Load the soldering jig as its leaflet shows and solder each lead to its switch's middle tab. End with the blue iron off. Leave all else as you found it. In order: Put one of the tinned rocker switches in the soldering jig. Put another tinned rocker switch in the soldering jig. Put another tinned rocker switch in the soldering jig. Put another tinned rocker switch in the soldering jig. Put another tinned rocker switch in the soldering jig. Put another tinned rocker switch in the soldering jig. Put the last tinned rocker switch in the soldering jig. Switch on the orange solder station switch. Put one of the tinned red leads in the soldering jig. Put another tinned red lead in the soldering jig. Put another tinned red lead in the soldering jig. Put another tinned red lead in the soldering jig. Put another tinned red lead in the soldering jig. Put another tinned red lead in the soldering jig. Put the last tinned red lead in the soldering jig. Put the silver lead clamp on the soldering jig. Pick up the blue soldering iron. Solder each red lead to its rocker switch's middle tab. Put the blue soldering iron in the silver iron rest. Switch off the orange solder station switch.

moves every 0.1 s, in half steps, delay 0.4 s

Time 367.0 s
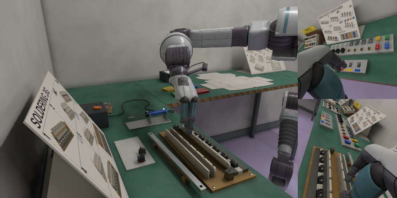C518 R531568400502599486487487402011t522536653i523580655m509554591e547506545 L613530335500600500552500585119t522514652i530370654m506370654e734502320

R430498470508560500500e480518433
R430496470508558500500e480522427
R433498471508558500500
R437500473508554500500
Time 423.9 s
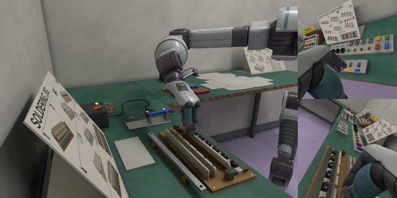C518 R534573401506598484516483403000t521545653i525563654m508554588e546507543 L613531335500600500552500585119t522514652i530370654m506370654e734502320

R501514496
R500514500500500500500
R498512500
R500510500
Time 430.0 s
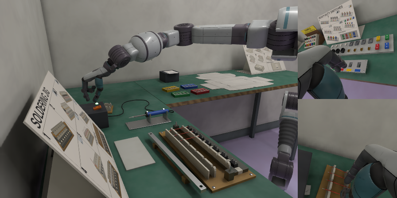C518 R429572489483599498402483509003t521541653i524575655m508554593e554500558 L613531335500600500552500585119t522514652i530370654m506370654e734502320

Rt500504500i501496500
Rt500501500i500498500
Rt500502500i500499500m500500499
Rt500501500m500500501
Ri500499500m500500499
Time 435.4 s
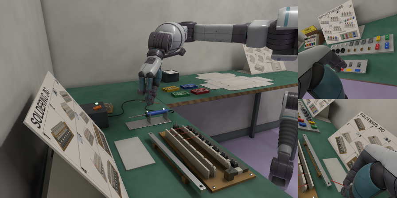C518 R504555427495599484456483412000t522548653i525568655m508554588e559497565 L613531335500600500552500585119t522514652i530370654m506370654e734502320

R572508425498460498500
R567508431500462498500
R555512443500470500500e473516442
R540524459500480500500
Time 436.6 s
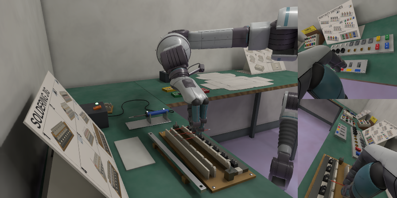C518 R537569392506598484517483403000t522548653i525567655m508554588e544508537 L613530335500600500552500585119t522514652i530370654m506370654e733502320

hold
R500506498500496500500
R500514498500492502500
R500518498500492502500
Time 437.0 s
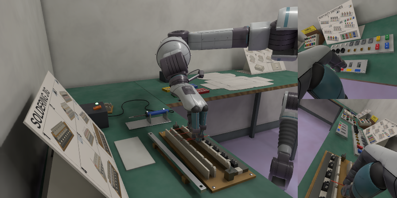C518 R537573392506598484517483403000t522548653i525567655m508554588e544509536 L613530335500600500552500585119t522514652i530370654m506370654e733502320

R498516500
R498512500
R500508500
R500508500
R498508498
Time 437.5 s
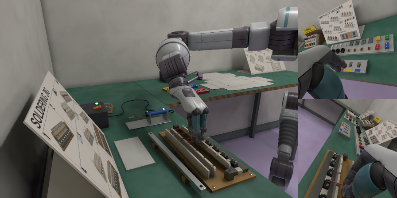C518 R537575392506599484521483404000t522548653i525567655m508554588e543510535 L613531335500600500552500585119t522514652i530370654m506370654e733502320

hold
hold
hold
Ri500499500
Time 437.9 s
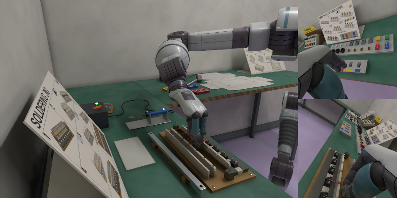C518 R537577392506599484521483404000t522548653i525567655m508554588e543511535 L613530335500600500552500585119t522514652i530370654m506370654e733502320

Rt501500500i500499500
Rt500499500i500501500
hold
Rt500498500i500502500
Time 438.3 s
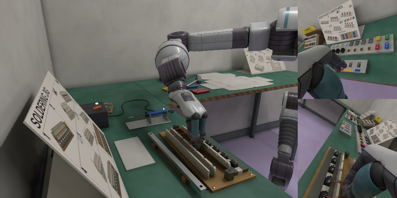C518 R537578392506599484521483404000t522548653i525567655m508554588e543511534 L613530335500600500552500585119t522514652i530370654m506370654e733502320

hold
Rt500495500i499505500m500500501
Rm500500502
Rm500500503
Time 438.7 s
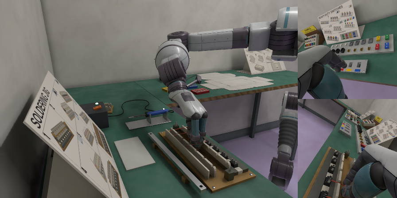C518 R537578392506599484521483404000t522547653i525569655m508554588e543511534 L613531335500600500552500585119t522514652i530370654m506370654e733502320

Ri500502500
R500492500t500499500m500500502
R500476500m500500502
R500452500
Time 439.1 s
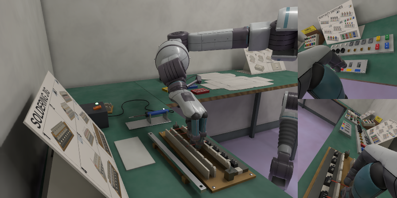C518 R537578392506599484521483404001t522542653i524573655m508554590e543511534 L613531335500600500552500585119t522514652i530370654m506370654e733502320

R500428500
R488424511500506500500
R469436527500514500500
R448456546500524500500
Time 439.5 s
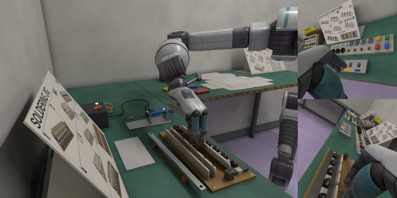C518 R537574392506599484521483404002t522542653i524574655m508554593e543510535 L613531335500600500552500585119t522514652i530370654m506370654e733502320

R433474561500534500500
R425488571500538500500
R423492572500540500500
R423494572500540500500
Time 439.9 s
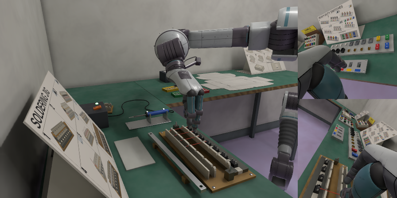C518 R533560395504599483514483403002t522542653i524574655m508554593e544507539 L613531335500600500552500585119t522514652i530370654m506370654e733502320

R423496570500538500500
R421496570500538500500e526486548
R421496572500540502500e528488543
R423494572500540502500e524492538
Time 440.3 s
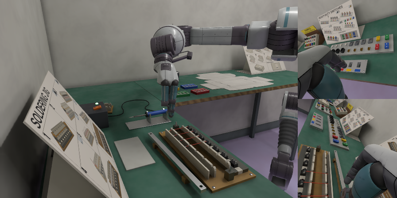C518 R517557410500599483486483402002t522542653i524574655m508554593e550502552 L613530335500600500552500585119t522514652i530370654m506370654e733502320

R425496571500540502500
R423494570500540502500
R423496570500540500500
R423494570500540500500
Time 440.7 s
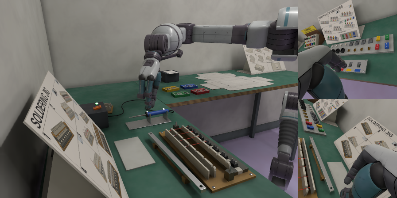C518 R500556426496598483459483411002t522542653i524574655m508554593e557499562 L613531335500600500552500585119t522514652i530370654m506370654e734502320

R423494570502538502500
R421494570502538502500
R420496568500540502500e503502503
R420500566500540502500e500504500
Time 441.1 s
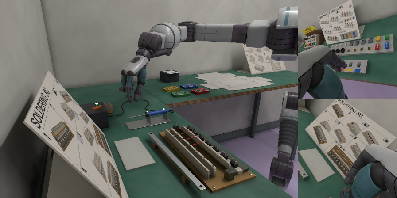C518 R483555441491598485434483427002t522542653i524574655m508554593e561496568 L613531335500600500552500585119t522514652i530370654m506370654e734502320

R418504565502538502500e492504490
R415506561502538502500e486510484
R412510560502538502500
R412510558500536502500
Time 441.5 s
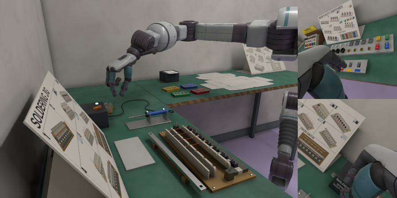C518 R467554457487598488416483448002t522542653i524574655m508554593e563495570 L613531335500600500552500585119t522514652i530370654m506370654e734502320

R414514557502536502500
R414512555502536502500
R415512551500536502500
R424518547500532502500
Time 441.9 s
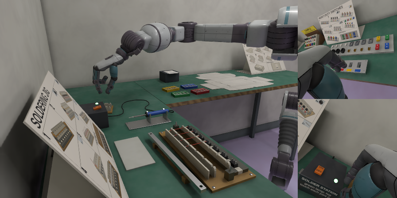C518 R448555471485599492405483473002t522542653i524574655m508554593e561497567 L613530335500600500552500585119t522514652i530370654m506370654e734501320

R442530537502524502500
R462544522502516502500
R480560510502508502500
R493562504502504502500
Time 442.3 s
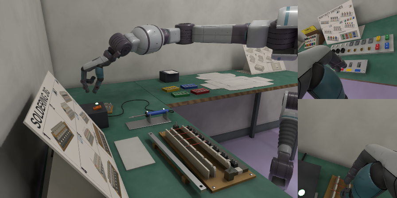C518 R430557483484599495401483499002t522542653i524574655m508554593e555499560 L613531335500600500552500585119t522514652i530370654m506370654e734501320

R498552500
R500530498
R502514498
hold
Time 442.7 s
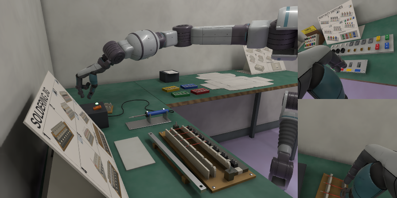C518 R423568488483599498402483509002t522542653i524574655m508554593e552501554 L613531335500600500552500585119t522514652i530370654m506370654e734501320

R500500500
hold
Rt500504500i500498500
Rt500503500i500499500
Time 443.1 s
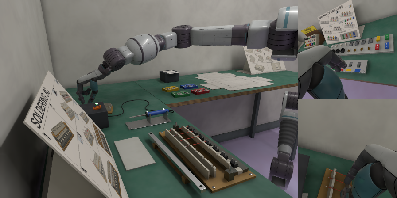C518 R423573488483598499402483510002t522542653i524574655m508554593e551503553 L613531335500600500552500585119t522514652i530370654m506370654e734501320

Rt500503499i500498499m500500498
Rt500501500i500498500m500499500
Rt500502500i500499500m500500499
Rt500502500m500500498
Rt499500500m500500501
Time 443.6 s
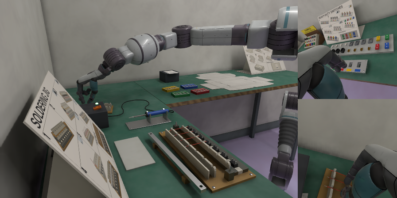C518 R423573488483598499402483509000t522544653i524573655m508554593e551503553 L613531335500600500552500585119t522514652i530370654m506370654e734501320

Rt500501500i500499500m500500501
R500508500m500500499
R500520500t500499500i500501500m500500501
R500530500i500500501m500500501
R500530502
R500522502i500499500
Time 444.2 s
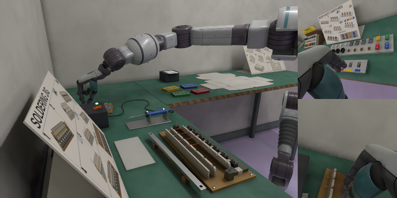C518 R423573488483598499402483509000t522546653i524571655m508554592e551503553 L613531335500600500552500585119t522514652i530370654m506370654e734501320

hold
hold
hold
hold
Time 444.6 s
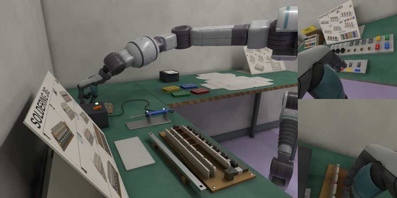C518 R423579488483598499402483509000t521545653i524572656m508554593e550503552 L613531335500600500552500585119t522514652i530370654m506370654e734501320

Rt500503500i500497500
Rt500505500i501496500
Ri501495500
Rt500504500i501496500
Rt500501499i500498499m500500499
